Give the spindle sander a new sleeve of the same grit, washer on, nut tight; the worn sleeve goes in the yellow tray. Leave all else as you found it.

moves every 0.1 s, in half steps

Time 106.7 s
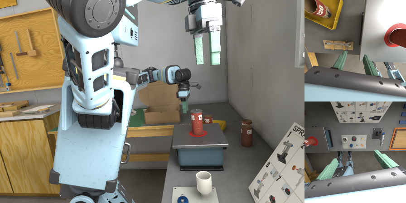C512 R535508378500600500505500400110e477474329 L540582522500600500474500403049e491527582

L495522535500416500504e473504516
L495520533501416498500e473506514
L495520533500414500500
L495522535502414501500
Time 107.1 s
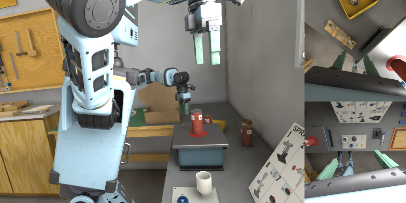C512 R534508378500600500505500400110e477474329 L539587529500600500537499407053e485529585

L493522534502416501505
L494520531500416500500
L494522531500416500500
L495524529500420500500e481504507
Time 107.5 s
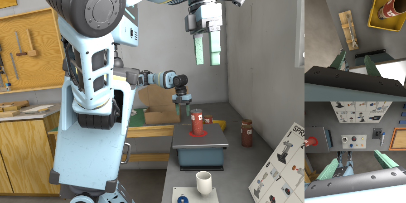C512 R535508378500600500505500400110e477474329 L538592536500600500585500448058e479531588

L498532523500426500500
L498556519501454498500
L499580513500484500503
L499576506500498500500
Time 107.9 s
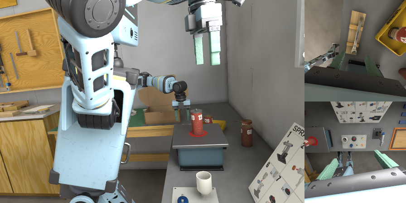C512 R534508378500600500505500400110e477474329 L537604541500600500598500481061e477534588

L499558502
L500532500
L500510500
hold
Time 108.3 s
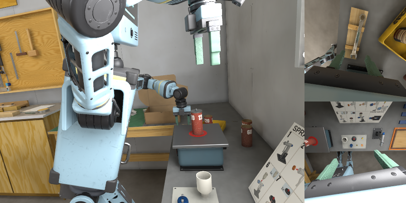C512 R534508378500600500505500400110e477474329 L537612541500600500598500481061e479537588

hold
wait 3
L502518505500500500491
L503538512500500500479
L501550516500498500500e506510496
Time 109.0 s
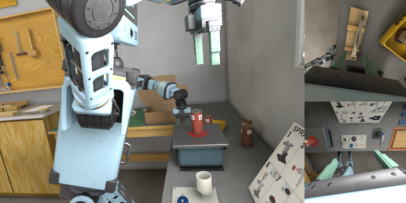C512 R534508378500600500505500400110e477474329 L537616542500600500598500481043e479538588

L502554519500498500492e509508495
L503548512
L500540504500500500496
L499536502
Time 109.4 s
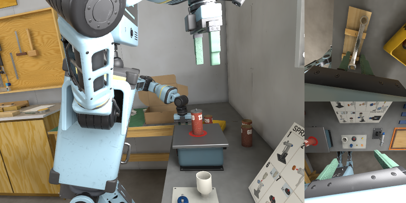C512 R535508378500600500505500400110e477474329 L538626545500600500598500482031e480540587

L499532502
L500518500
hold
L500500500
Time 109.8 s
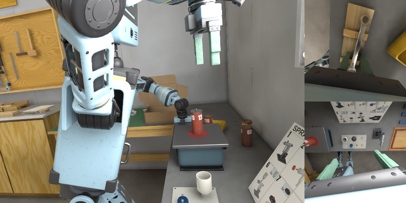C512 R535508378500600500505500400110e477474329 L538631545500600500598500482031e481542586

L500500500500500500470
hold
hold
hold
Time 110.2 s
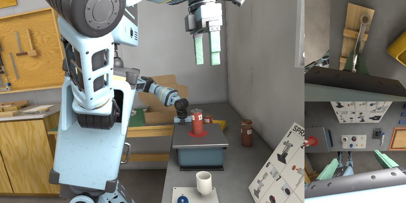C512 R535508378500600500505500400110e477474329 L538631545500600500598500482013e481542586

hold
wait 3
L500472500
L500440500
L502412496
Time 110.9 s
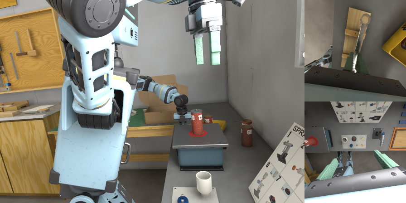C512 R535508378500600500505500400110e477474329 L538622545500600500598500482013e480540587

L502400490
L508398473500504500500e504468500
L514402456500508500500
L520412439502512501500
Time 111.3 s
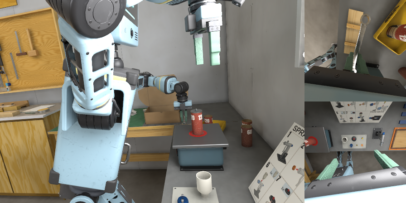C512 R535508378500600500505500400110e477474329 L540600538501600500598499478013e480534587

L525420428500512500500
L528424422500512500500
L526424422499514502500
L526424422500514500500e563460457
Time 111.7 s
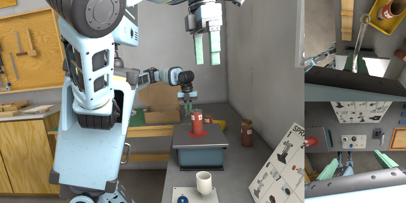C512 R535508378500600500505500400110e477474329 L546583521500600500595500468013e493528581

L525424423500512500500
L527424424500512500500
L527428424500512500500
L524440425500512500500
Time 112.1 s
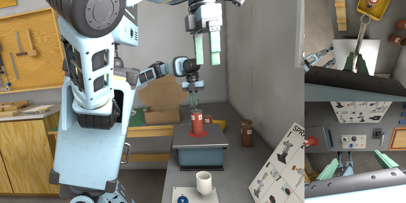C512 R535508378500600500505500400110e477474329 L551567504500600500591500460013e506519569

L522458435500510500500
L513500462498506499500e523490471
L504532486
L500532500
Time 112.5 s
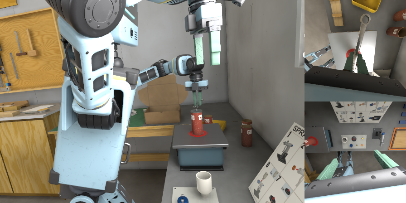C512 R535508378500600500505500400110e477474329 L553568497500600500590500456013e512517562

L500512504500500500500
hold
hold
hold
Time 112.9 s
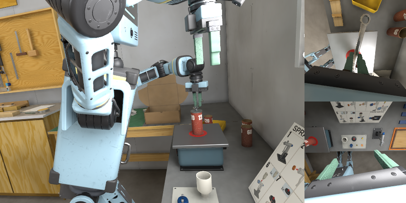C512 R535508378500600500505500400110e477474329 L554569497500600500590500456013e512518563

L500500500
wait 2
L498506495
L498510490
L497508488500498500500
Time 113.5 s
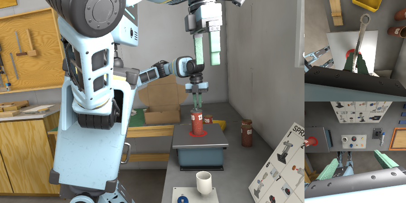C512 R535508378500600500505500400110e477474329 L553570496500600500590500456013e512518562

L496500485
L495500482
L497500483
L498500490
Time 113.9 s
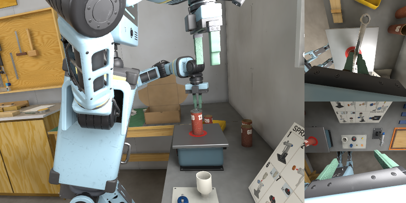C512 R535508378500600500505500400110e477474329 L553570492500600500590500457013e514518560

hold
hold
hold
hold
L507500494500516500500
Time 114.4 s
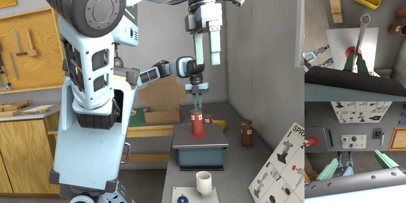C512 R535508378500600500505500400110e477474329 L553570492500600500590500456013e514518560

L513500491500532500500
L517500488500538500500
L516500485500538500500
L517500484500538500500
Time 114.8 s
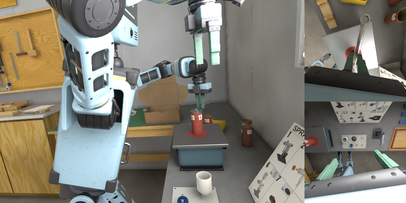C512 R534508378500600500505500400110e477474329 L556570490500600500575500434013e516519557

L515500483500540500500
L514500480500540500500
L514500480500540500500e511496481
L513500477500540500500
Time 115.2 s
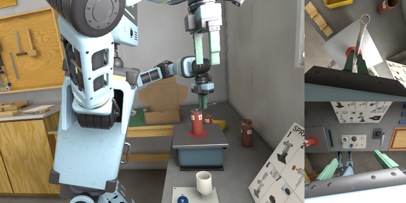C512 R534508378500600500505500400110e477474329 L559570488500600501554501416013e519519554

L511500476498540499500
L510500474497540501500
L508500473497540501500
L507500470497542501500
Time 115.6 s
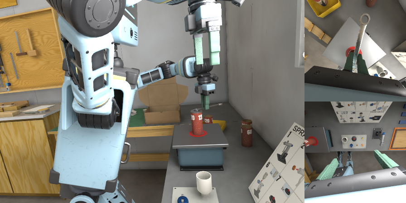C512 R534508378500600500505500400110e477474329 L561570484500600501529501404013e521520550

L506500469497542501500
L504500469498540499500
L502500468498540499500
L498500466497542501500e509498482
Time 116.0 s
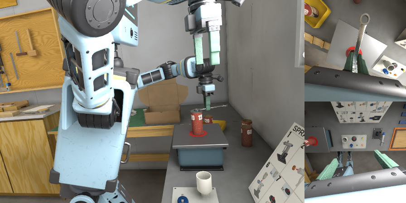C512 R535508378500600500505500400110e477474329 L561570480500600501503501400013e523521547

L497500465497544501500e508498484
L495500464496544500500e508502484
L492500465496540500500
L493500472496528500500
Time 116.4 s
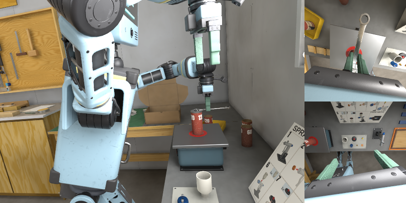C512 R535508378500600500505500400110e477474329 L561570477500600501478501402013e524520544

hold
L493500481
hold
L493500481497512501500
L490500473497524501500
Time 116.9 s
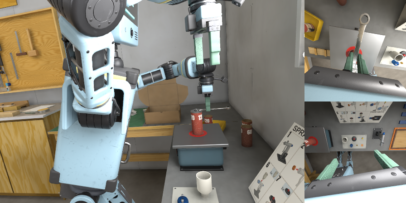C512 R535508378500600500505500400110e477474329 L561570476500600501475502403013e524520544

L487500467497536501500
L483500466497542501500
L481500465496546500500
L477500465495546502500
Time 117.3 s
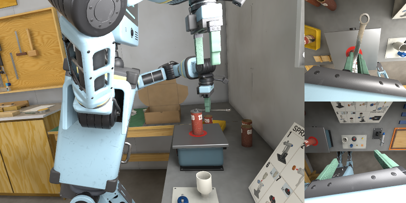C512 R535508378500600500505500400110e477474329 L560570473501600502451502413013e525521541

L476500467496546503500
L471500467496546503500e505500489
L469500468496546503500e504498491
L466500469496548503500
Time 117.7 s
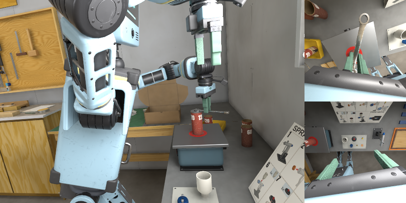C512 R535508378500600500505500400110e478474329 L558570470501600501430502429013e526521540

L463500471496548503500
L461500475496548503500
L458500476497548505500
L457500480497548505500
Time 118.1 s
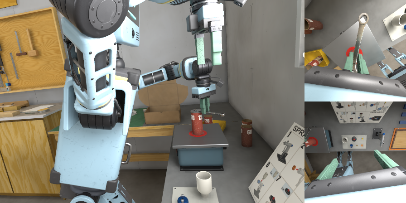C512 R536508378500600500505500400110e477474329 L555570467503600501413503451014e526521539

L456500481497546505500
L460500486497534505500
L466500488
hold
hold
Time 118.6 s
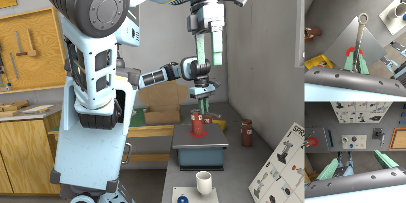C512 R536508378500600500505500400110e477474329 L554570466503600501408503462014e527522539

hold
L477500493499504506500
L486500496499496506500
L494500499499490506500
L502500501499488506500
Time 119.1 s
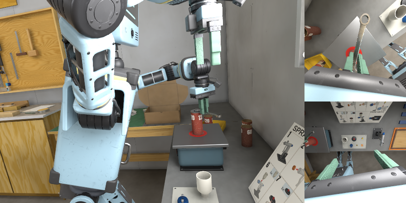C512 R535508378500600500505500400110e477474329 L554570466502600500409502458013e527522539

L508500497500490504500e502496492
L512500488
L515500483
L516502481
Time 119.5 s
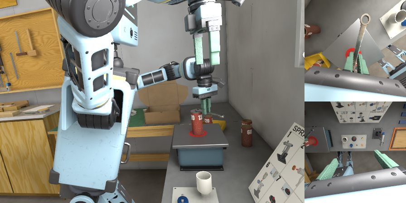C512 R534508378500600500505500400110e477474329 L556570464500600501411500455013e527522536

L517498482
L514494484
L509474491
L503450499498498499500
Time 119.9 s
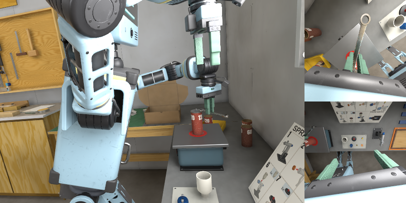C512 R535508378500600500505500400110e477474329 L559568461500600500411500454013e529521532

L497438516498488499500
L491442533500474500500e485466528
L485476559500452500500e477478553
L480512581500430500500
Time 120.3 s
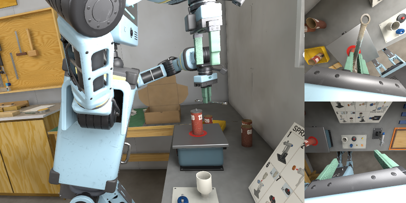C512 R534508378500600500505500400110e477474329 L557558468501600500423500437013e525515538

L476532593500420500500
L475536595502420501500
L476536593501420503500
L476534593500420500500e447514579
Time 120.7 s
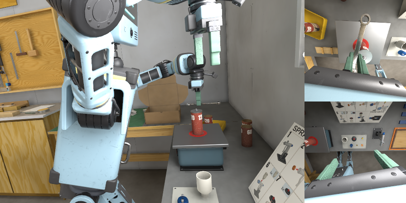C512 R535508378500600500505500400110e477474329 L552565489500600500472500404013e516519557

L476534593500420500500e442514577
L476534593500420500500e438516570
L476534593500420500500e433518568
L476534593500420500500e432520561
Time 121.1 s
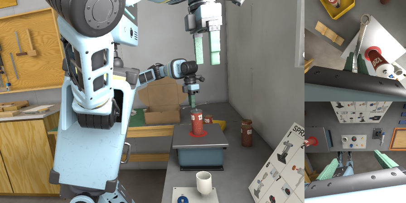C512 R534508378500600500505500400110e477474329 L547573509501600500532499405013e502523573

L474536592501420503500e430520555
L476534593500420500500
L476534593500420500500
L477538591502422501500
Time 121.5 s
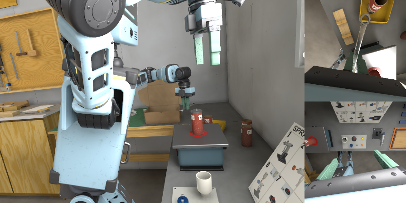C512 R535508378500600500505500400110e477474329 L541581530500600499581499441013e486527584

L480546579502428501500
L484558563500438500500
L489576541500462500500
L494594522
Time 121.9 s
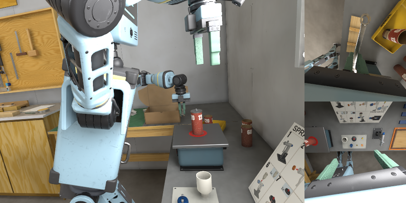C512 R534508378500600500505500400110e477474329 L538594544500600499598500481013e475533589

L498602508e508518497
L499604502
L502596501501500498500
L500590500
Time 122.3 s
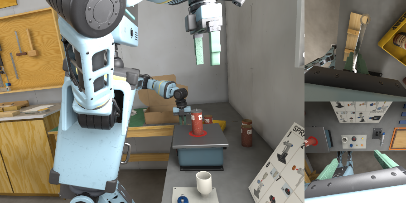C512 R535508378500600500505500400110e477474329 L538616545500600500598500482013e478538588

L500570500
L500550500
L500536500
L500530500
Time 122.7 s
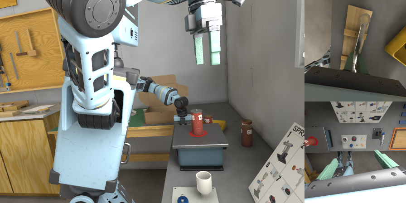C512 R535508378500600500505500400110e477474329 L538629545500600500598500481013e480542587

L500518500
L500506500500500500527
hold
hold
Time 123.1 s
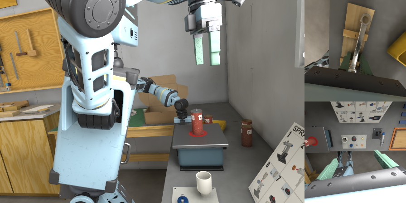C512 R534508378500600500505500400110e477474329 L538631545500600500598500482035e481543586

hold
hold
hold
L501476498
L499450497500500500515
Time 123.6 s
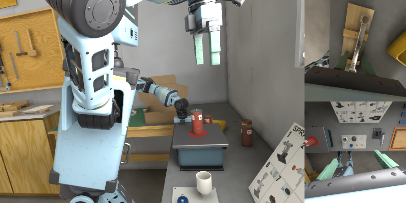C512 R535508378500600500505500400110e477474329 L538629545500600500598500482040e481542587

L498430490
L495422482500500500524e494472504
L495428478
L497444479
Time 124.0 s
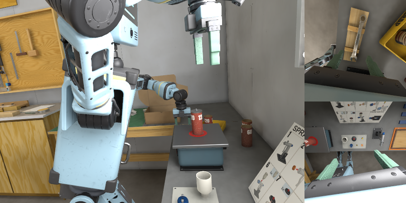C512 R534508378500600500505500400110e477474329 L537614541501600500598499481070e478537588

L499472488
L500492496
hold
L500500500
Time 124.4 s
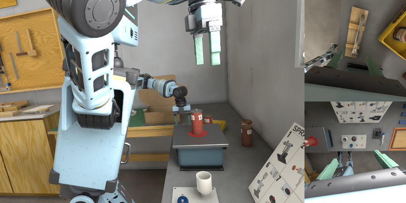C512 R535508378500600500505500400110e477474329 L537610540500600500598500482070e478536588

hold
hold
hold
hold
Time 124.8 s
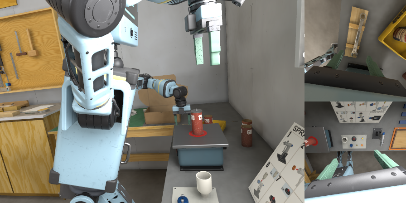C512 R535508378500600500505500400110e477474329 L537610540500600500598500481070e478536588

hold
hold
hold
hold
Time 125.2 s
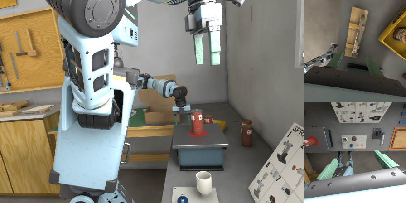C512 R535508378500600500505500400110e477474329 L537610540500600500598500481070e478536588

done
